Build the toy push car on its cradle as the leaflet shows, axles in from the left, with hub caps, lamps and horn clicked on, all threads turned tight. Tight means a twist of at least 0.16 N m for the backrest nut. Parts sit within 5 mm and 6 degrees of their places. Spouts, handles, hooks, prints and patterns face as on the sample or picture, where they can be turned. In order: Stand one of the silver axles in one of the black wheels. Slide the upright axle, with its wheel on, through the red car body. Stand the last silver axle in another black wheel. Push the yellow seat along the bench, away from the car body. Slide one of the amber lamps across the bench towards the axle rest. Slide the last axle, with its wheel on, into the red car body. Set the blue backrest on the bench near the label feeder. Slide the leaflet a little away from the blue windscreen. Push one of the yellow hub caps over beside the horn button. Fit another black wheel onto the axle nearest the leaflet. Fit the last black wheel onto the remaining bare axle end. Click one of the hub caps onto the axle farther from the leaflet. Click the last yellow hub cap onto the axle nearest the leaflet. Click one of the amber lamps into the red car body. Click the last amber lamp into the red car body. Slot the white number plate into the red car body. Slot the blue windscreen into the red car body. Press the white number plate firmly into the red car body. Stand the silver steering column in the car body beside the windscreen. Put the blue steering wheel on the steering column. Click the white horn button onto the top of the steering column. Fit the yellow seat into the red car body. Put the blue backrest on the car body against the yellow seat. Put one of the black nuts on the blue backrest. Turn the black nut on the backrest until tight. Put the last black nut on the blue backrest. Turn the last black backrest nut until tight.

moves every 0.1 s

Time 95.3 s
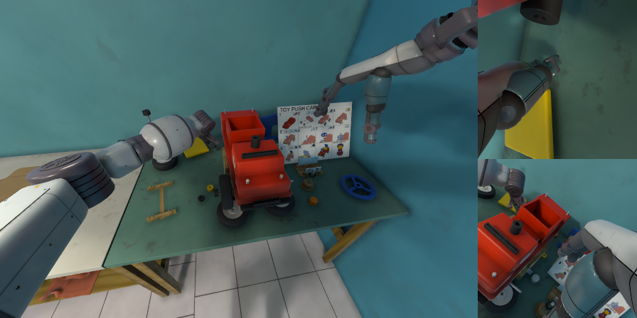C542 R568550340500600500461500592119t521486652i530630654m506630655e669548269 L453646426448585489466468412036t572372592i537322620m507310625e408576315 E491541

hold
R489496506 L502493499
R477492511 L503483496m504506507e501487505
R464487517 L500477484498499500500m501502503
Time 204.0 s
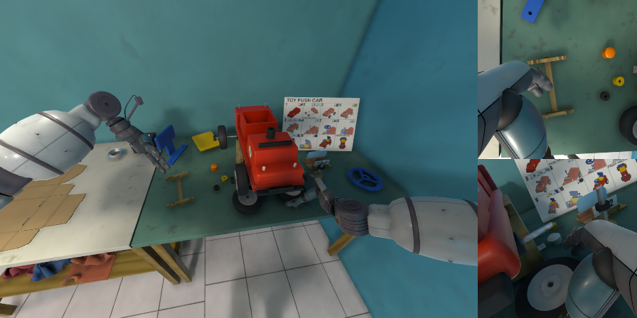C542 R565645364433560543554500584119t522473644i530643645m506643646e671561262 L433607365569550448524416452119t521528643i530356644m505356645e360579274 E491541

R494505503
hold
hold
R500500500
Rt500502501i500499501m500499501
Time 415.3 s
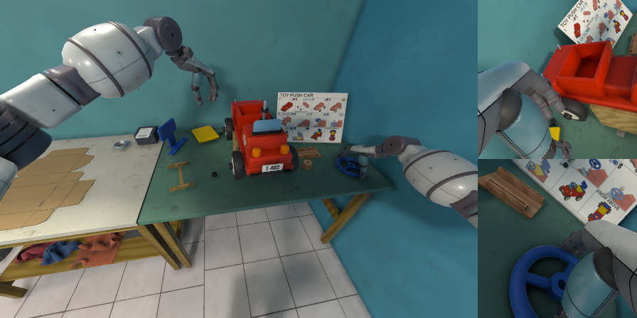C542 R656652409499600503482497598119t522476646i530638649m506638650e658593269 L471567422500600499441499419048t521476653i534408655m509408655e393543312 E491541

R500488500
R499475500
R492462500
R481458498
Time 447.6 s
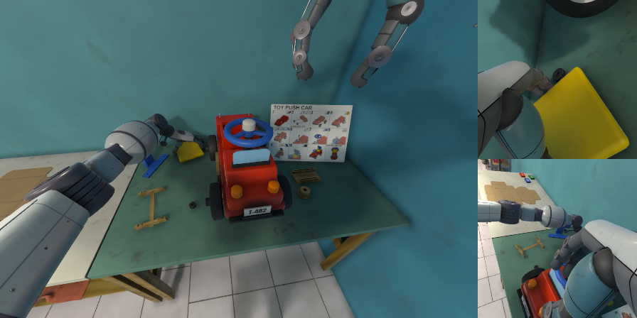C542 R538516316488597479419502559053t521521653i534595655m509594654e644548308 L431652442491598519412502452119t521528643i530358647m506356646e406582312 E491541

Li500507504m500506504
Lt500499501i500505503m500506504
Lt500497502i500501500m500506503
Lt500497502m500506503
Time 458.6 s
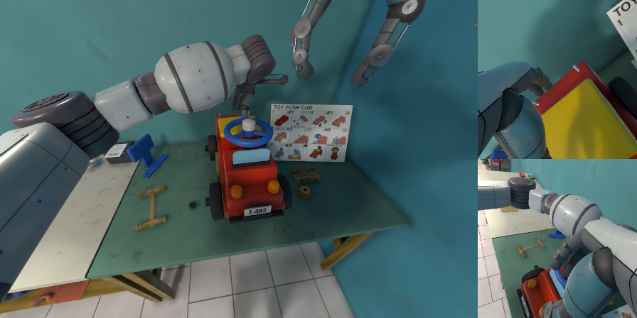C542 R538516316488597479419502559053t521521653i534595655m509594654e644547308 L507579404480598498515501401119t521528643i529356644m506355645e421545324 E491541

Lt501496503i502505504m500503502
Lt502492507i503509507m502508506
Lt503488508i503512508m503512508
Lt502488506m503511507
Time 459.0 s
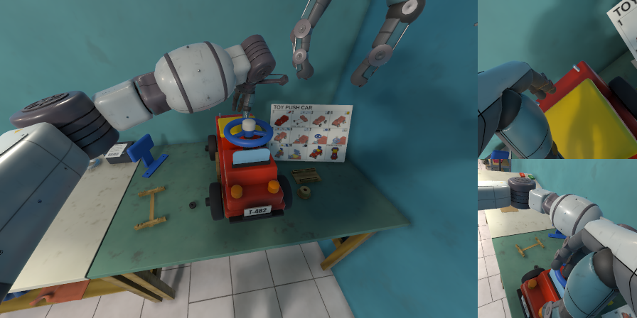C542 R538516316488597479419502559053t521521653i534595655m509594654e644547308 L507579404480598498515501401119t523520650i533365652m508364652e421545324 E491541

Lt499492503i501507503
hold
hold
L489497501501504500500t499495501i500504501m500502500e487496496
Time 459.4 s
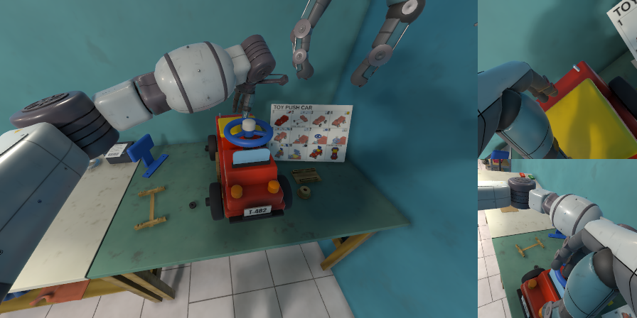C542 R538516316488597479419502559053t521521653i534595655m509594654e644547308 L507579404480598498515501401119t522514652i533370654m509369654e421545324 E491541

L477494502501509501500t500492501i500507501m500505500e473495491
L463490503501514500500t500489501i500510501m500508500e460497486
L456490503500518500500t500489500i500510500m500510500e452501481
L451490504501519500500t499489500i500510500m500511500e449502477
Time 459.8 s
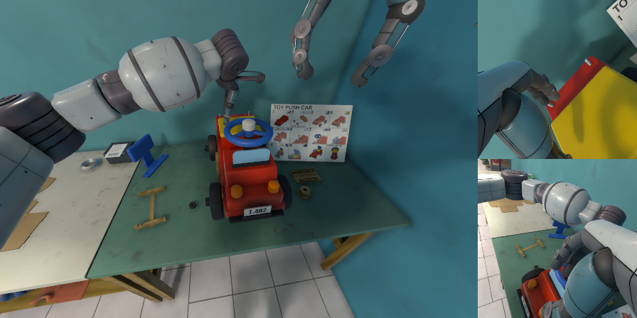C542 R538516316487597479419502559053t521521653i534595655m509594654e644548308 L494576405479598503497502400103t522502653i533381655m509377654e406543319 E491541

L452491503501520500500t499489500i500510500m500511500e451502475
L452492502500520500500t499489500i500511500m500511500e454503474
L453493501500519501500t500489500i500511500m500511500e459505474
L453494501501519501500t500489500i500511500m500511500e461505473
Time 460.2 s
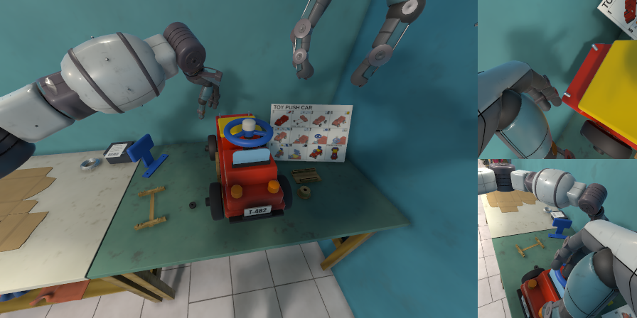C542 R538516316487597479419502559053t521521653i534595655m509594654e644548308 L472572407479597511465503406073t521488653i533396655m509392654e387545308 E491541

L454496501501520500500t500489500i500511500m500511500e464505473
L453499501501519500500t500490500i500511500m500511500e467507473
L454499501501519501500t500491500i500511500m500512500e472506475
L454502502501519501500t500493500i500505500m500511500e475507476
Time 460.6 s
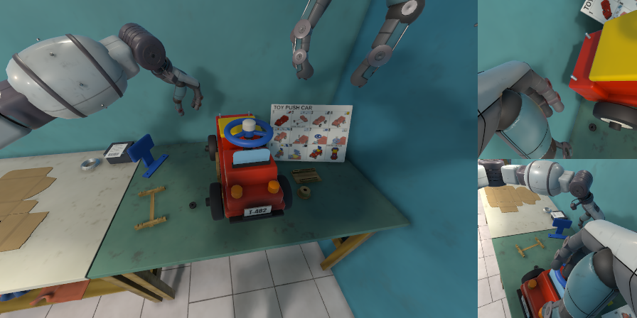C542 R538516316487597479419502559053t521521653i534595655m509594654e644548308 L453571408482597518440504420048t521476653i533409655m509406654e373547297 E491541

L455503503501519501500t500499500i500504500m500504500
L455505504500519501500t500498500m500503500
L455506505500520501500i500503500
L455508506501520502500t501493499i500505499m500504499
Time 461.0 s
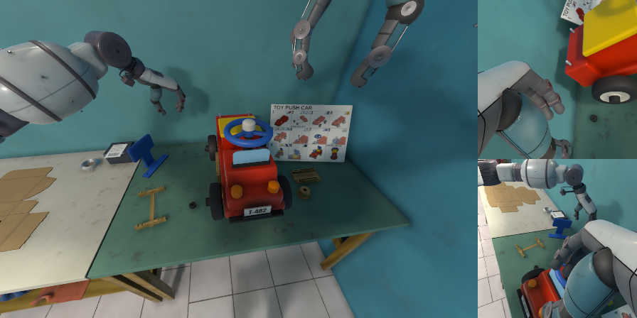C542 R538516316487597479419502559053t521521653i534595655m509594654e644548308 L434573410487596523419503441042t521474653i533412655m509411654e366551290 E491541

L455510506501519502500t500499500i501500500m500501500
L456511506501519502500
L456514507501519502500e501505501
L457517507501520502500i500499500e504504504
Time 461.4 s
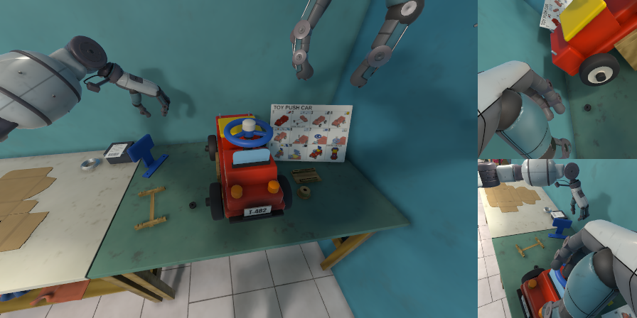C542 R538516316488597479419502559053t521521653i534595655m509594654e644548308 L415578413492596528406502466040t521472653i534412655m509412654e365554288 E491541

L458520506501520502500e506504506
L459524504501519502500
L459527503501519502500
L459530502501519502500
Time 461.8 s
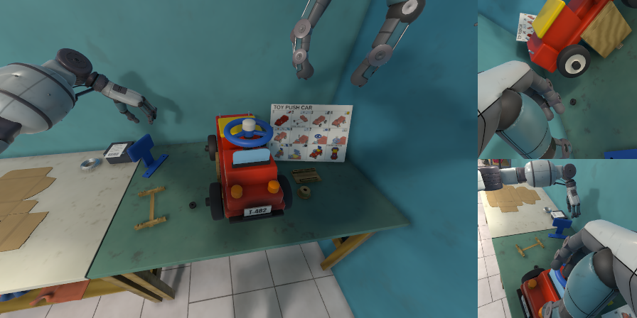C542 R538516316488597479419502559053t521521653i534595655m509594654e644547308 L398588415500595532400502494041t521473653i534412655m509412654e368557291 E491541

L460532502502519501500
L462534501502518502500
L465533501502517502500
L474526500501513502500
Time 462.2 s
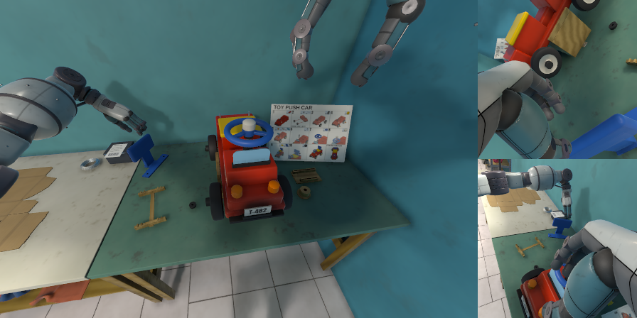C542 R538516316488597479419502559053t521521653i534595655m509594654e644547308 L383602415508594534402502520041t521473653i534412655m509412654e376558298 E491541

L484517499500508502500
L492507500500504502500
hold
L500500500
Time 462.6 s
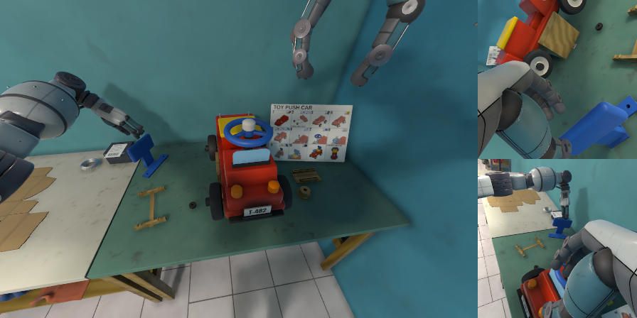C542 R538516316488597479419502559053t521521653i534595655m509594654e643547308 L380605415509594534403500526041t521473653i534412655m509412654e381557303 E491541

hold
hold
hold
hold
L501510499
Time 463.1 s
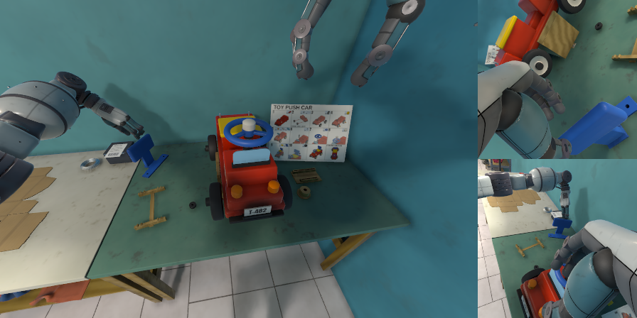C542 R538516316488597479419502559053t521521653i534595655m509594654e644547308 L380605415509594534403500525041t521473653i534412655m509412654e381557303 E491541

L501521497
L501528498499499501500
L501526500e500509498
L502523501
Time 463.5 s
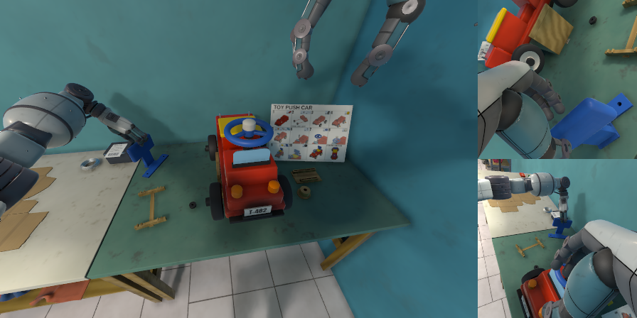C542 R538516316488597479419502559053t521521653i534595655m509594654e644547308 L381616415507594533403499524041t521473653i534412655m509412654e381562302 E491541

L501517502
L501509501
hold
hold
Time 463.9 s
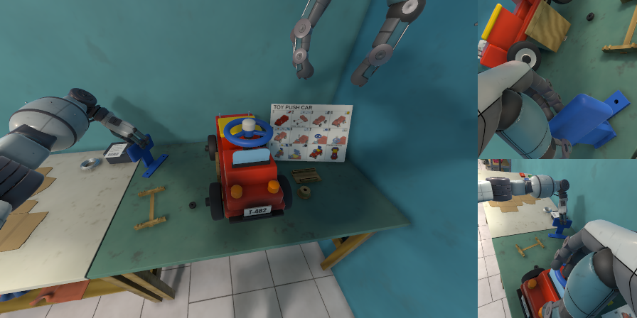C542 R538516316488597479419502559053t521521653i534595655m509594654e643547308 L381620415507594533403499524041t521473653i534412655m509412654e381563302 E491541

hold
L500501502t500498500i500502500m500501500
L501502504501501499500t500495500i500505500m500504500
hold
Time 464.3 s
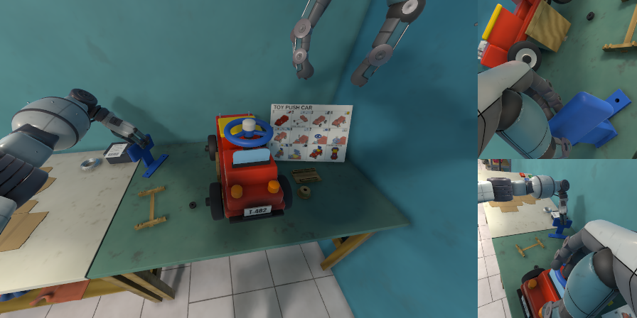C542 R538516316488597479419502559053t521521653i534595655m509594654e644547308 L381620416509594534403500525035t521470653i534415655m509414654e383563303 E491541

Lt500495500i500505500m500504500
Lt500496500i500505500m500504500
L499500499t500496500i500505500m500504500
Lt500496500i500505500m500504500
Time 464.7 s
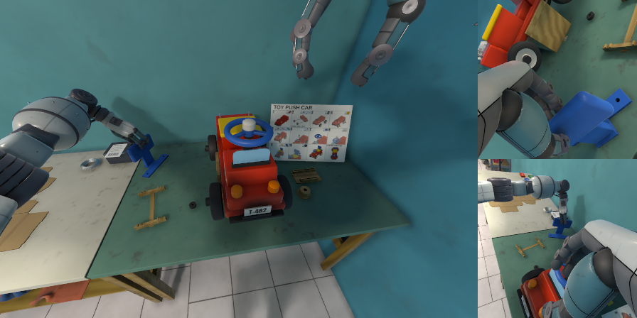C542 R538516316488597479419502559053t521521653i534595655m509594654e644547308 L381620416509594534403500525025t521465653i534420655m509419654e383563304 E491541

Lt500496500i500505500m500504500
Lt500496500i500505500m500504500
Lt500501500i500501500m500504500
Lt500501500m500505501
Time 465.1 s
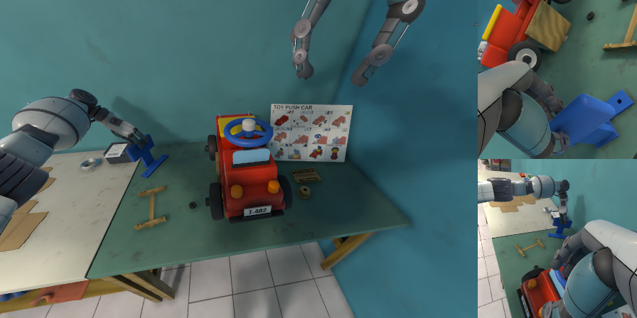C542 R538516316488597479419502559053t521521653i534595655m509594654e643547308 L381620416509594534403500525021t521464654i534423655m509423654e383563304 E491541

Lt501492498i499504499m500502499
Lt502479494i498510497m499506497
Lt503468489i497515495m499511494
Lt504467488i497517494m499513494
Lt504468488m499514494
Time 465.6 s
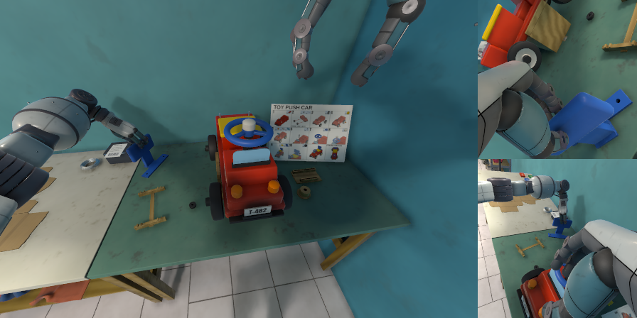C542 R538516316488597479419502559053t521521653i534595655m509594654e644547308 L381620416509594534403500525016t521461653i533424655m509424654e383563304 E491541

hold
hold
L499487498i498518494
L500473496500499500500
L504460494501495500500
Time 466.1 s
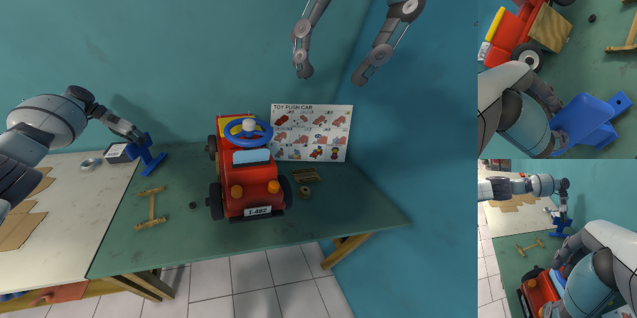C542 R538516316488597479419502559053t521521653i534595655m509594654e644547308 L381615415508594533403500525016t521461653i534424655m509423654e381562301 E491541

L511456492501490499500e466495472
L517456492501485498500
L523458493502482498500
L527461495502481498500
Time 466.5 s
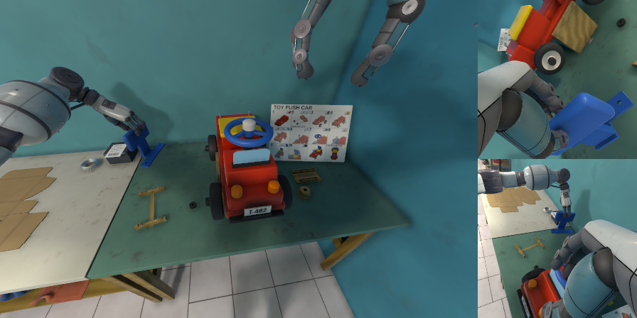C542 R538516316487597479419502559053t521521653i534595655m509594654e644548308 L387598412502593536400500505016t521461653i534425655m509423654e367561290 E491541

L529461498502481497500
L530461500502480497500e485490484
L531462501501480497500e489486489
L534461503501481498500
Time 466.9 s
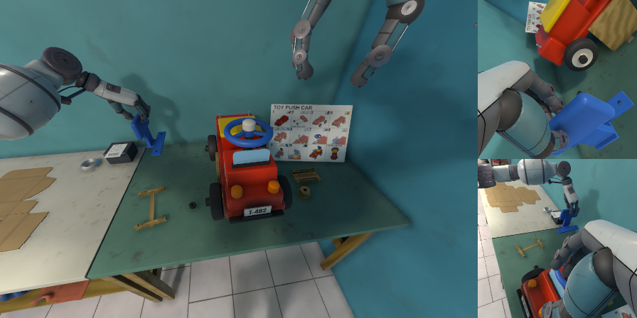C542 R538516316488597479419502559053t521521653i534595655m509594654e644548308 L399582412493593537403502476016t521461653i534425655m509423654e360557282 E491541

L537463506500481498500
L540464509500480498500
L541466510500480498500
L543468510500481499500e511479514
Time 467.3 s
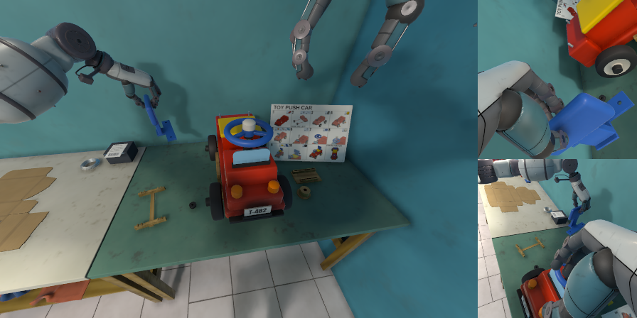C542 R538516316488597479419502559053t521521653i534595655m509594654e644548308 L414567415485593533414504449016t521461653i534425655m509423654e362550286 E491541

L545470509500481499500e515478518
L548473508501480499500e518478520
L549476508501480499500e521480521
L550479508501480500500e527480526
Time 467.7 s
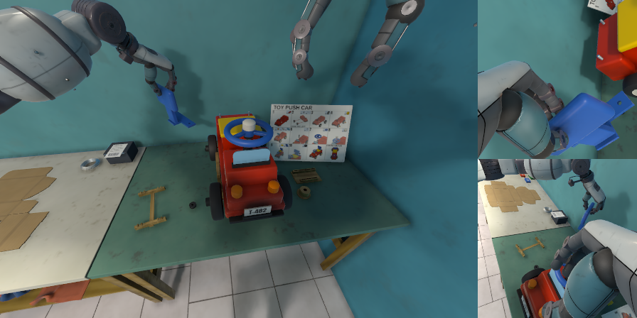C542 R538516316488597479419503559053t521521653i534595655m509594654e644548308 L433556418477593528432505427016t521461653i534425655m509423654e370541294 E491541

L552482508501480500500e531481527
L554485507501480500500e536481529
L555485507501481499500e540481529
L555490506500481500500e545482529
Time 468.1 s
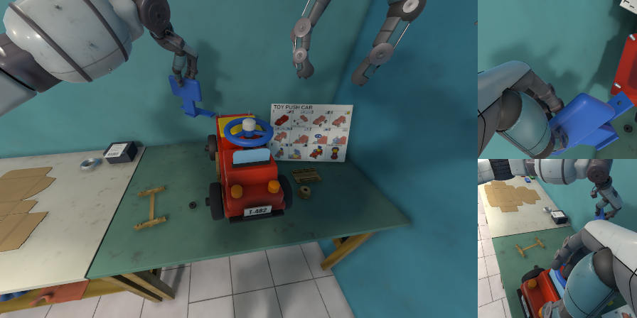C542 R538516316488597479419503559053t521521653i534595655m509594654e643547308 L455548420471593521456506411016t521461653i534425655m509423654e385532306 E491541

L555490507500480500500e552481530
L555492507499480500500e557482529
L555495507498480500500e560483526
L555496508498481500500e565484524
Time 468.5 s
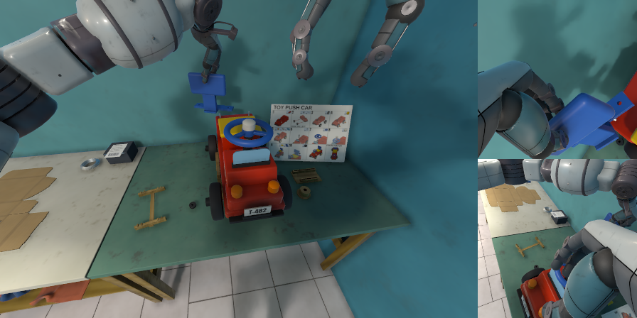C542 R538516316488597479419503559053t521521653i534595655m509594654e643547308 L478545423467594510484505401016t521461653i534425655m509423654e408525318 E491541

L555498508498481500500e569486521
L553499508497481500500e572486516
L547504506497483500500
L531508504498489501500
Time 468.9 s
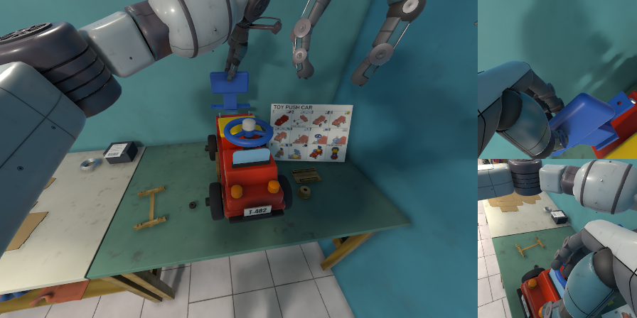C542 R538516316488597479419503559053t521521653i534595655m509594654e643547308 L500545425466594497511501401016t521461653i534425655m509423654e437520325 E491541

L513515501
L500511501500499500500
L498504500
hold
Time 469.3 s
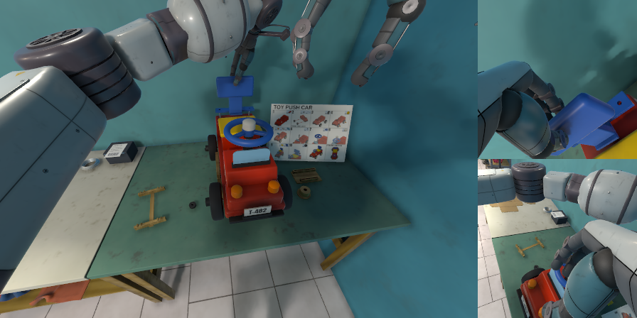C542 R538516316488597479419502559053t521521653i534595655m509594654e644547308 L503549426466594495515500401016t521461653i534425655m509423654e442522326 E491541

hold
hold
hold
hold
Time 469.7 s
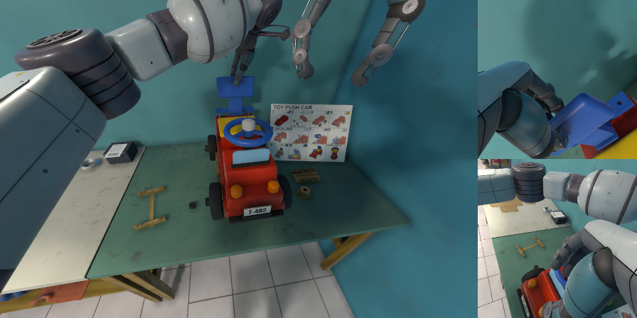C542 R538516316487597479419502559053t521521653i534595655m509594654e643547308 L503549426466594495515500401016t521461653i534425655m509423654e442522326 E491541

hold
L500499500
hold
hold
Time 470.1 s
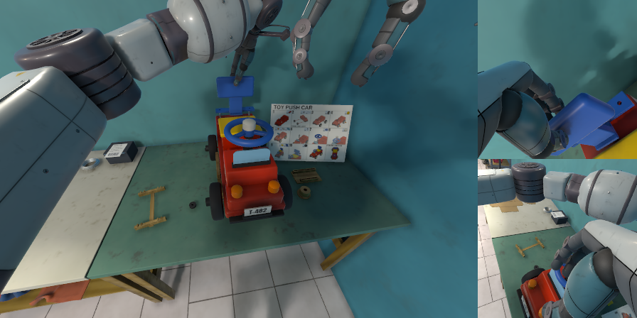C542 R538516316488597479419502559053t521521653i534595655m509594654e644547308 L503549426466594495515500401016t521461653i534425655m509423654e442522326 E491541

L501501499501499500500
L501502499502498501500
L501502499502497501500
L501501499502498501500
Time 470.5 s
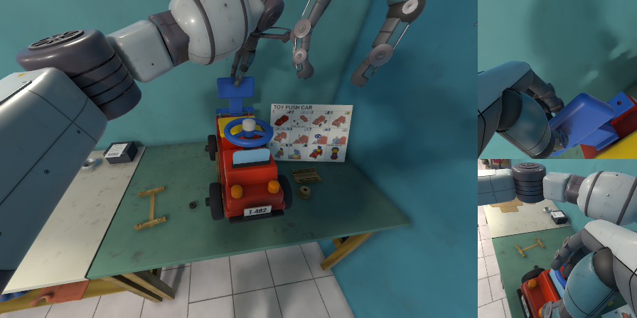C542 R538516316488597479419502559053t521521653i534595655m509594654e644547308 L504550425466594496517502401016t521461653i534425655m509423654e442522326 E491541

hold
hold
Lt505470489i496518493m499514493
hold
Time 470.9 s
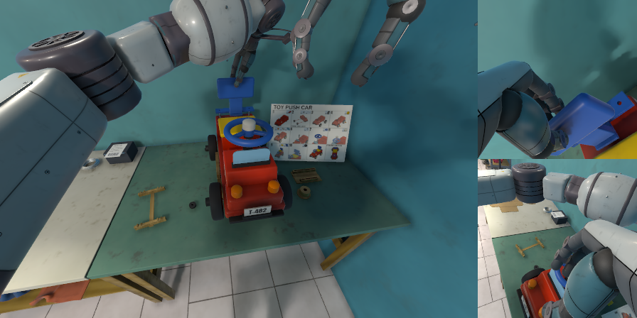C542 R538516316488597479419502559053t521521653i534595655m509594654e644547308 L504550425465594497518503402016t521461653i534425655m509423654e442522326 E491541

hold
hold
L500500499
L500501499499500499500
L500503500
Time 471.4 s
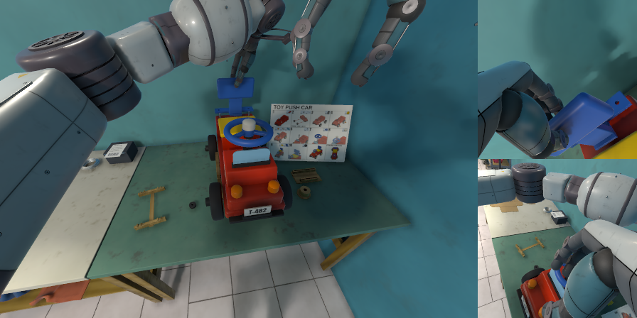C542 R538516316488597479419502559053t521521653i534595655m509594654e643547308 L504550425465594497518503402016t521461653i533424655m509424654e442522326 E491541

L500504500499501499500
L500505500
L499504500
L500505500
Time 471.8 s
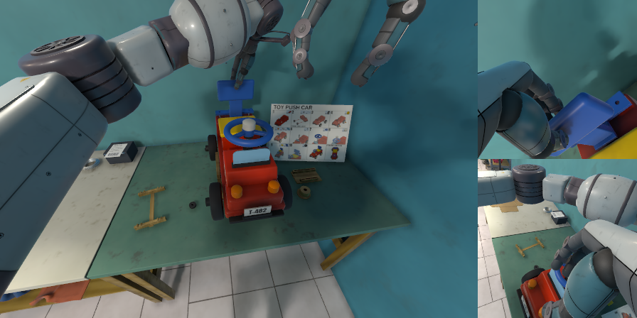C542 R538516316488597479419502559053t521521653i534595655m509594654e644547308 L504552425466594496517501401016t521461653i533424655m509424654e441524326 E491541

L500505499
L500505499
L500505500
L500505500
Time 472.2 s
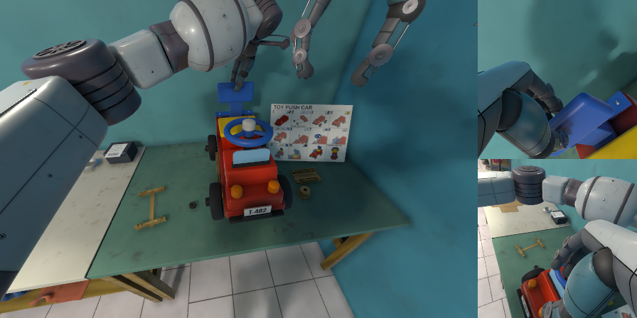C542 R538516316488597479419502559053t521521653i534595655m509594654e644547308 L504555425466594496517502401016t521461653i533424655m509424654e441525326 E491541

L500505500
L500504500
L500504500
L500502500
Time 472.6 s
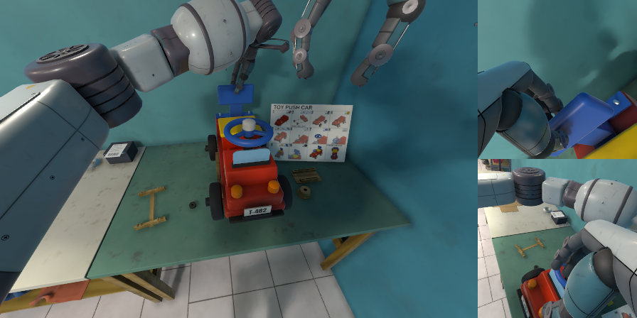C542 R538516316488597479419502559053t521521653i534595655m509594654e644547308 L504557425466594496517502401016t521461653i533424655m509424654e440527326 E491541

L500501500t504470489
hold
hold
Lt502484496i499510497m500507497
Lt501500500i500500501m500501500
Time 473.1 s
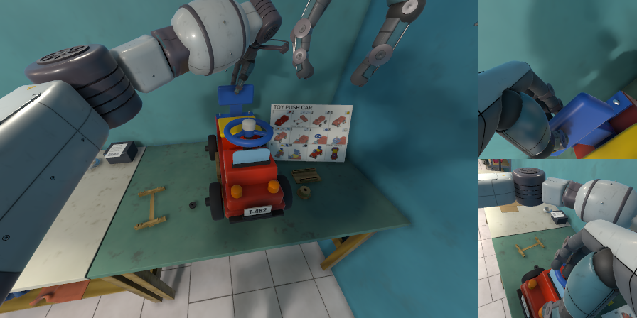C542 R538516316488597479419502559053t521521653i534595655m509594654e644547308 L504557425466594496517502401017t521461653i533425655m509424654e440527326 E491541

Lt500501500i500499500m500499500
hold
L500501500t500500499i500499499m500499499
Li500499500
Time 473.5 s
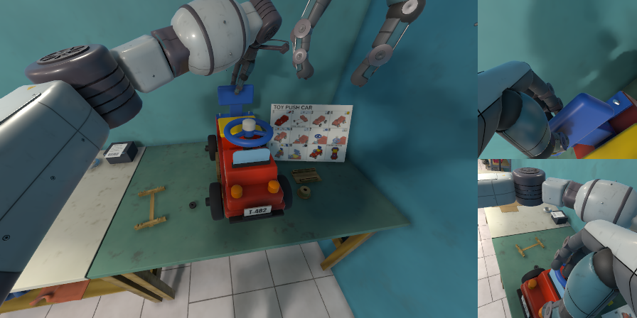C542 R538516316488597479419502559053t521521653i534595655m509594654e644547308 L504557425466594496517502401021t521463653i533422655m509422654e440527326 E491541

Lt500504500i500495500m500495500
Lt501508500i500490499m500490500
Li500491499
Lt501504501i501495500m500496501
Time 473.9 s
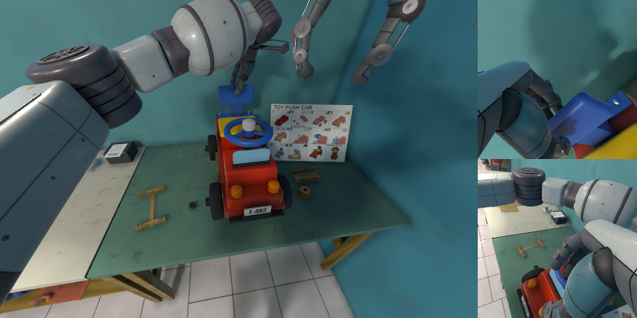C542 R538516316488597479419502559053t521521653i534595655m509594654e644547308 L504557425466594496517502401037t521470653i533413654m509413654e440527326 E491541

Lt500501500
Li501501500
Lt500499500i500501500m500501500
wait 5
L500494500
L500483500
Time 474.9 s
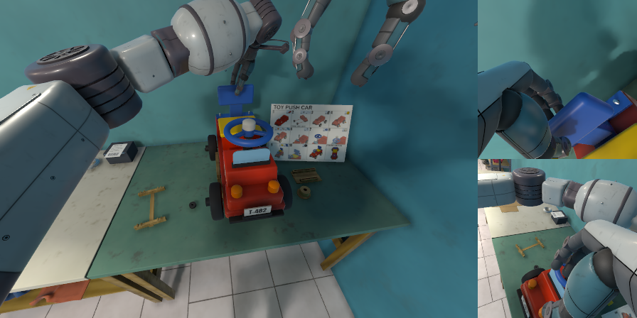C542 R538516316488597479419502559053t521521653i534595655m509594654e644547308 L504557425466594496517502401036t522470653i534414655m509414655e440526326 E491541

L500476500e503484497
L500477499
L500484499
L500493500
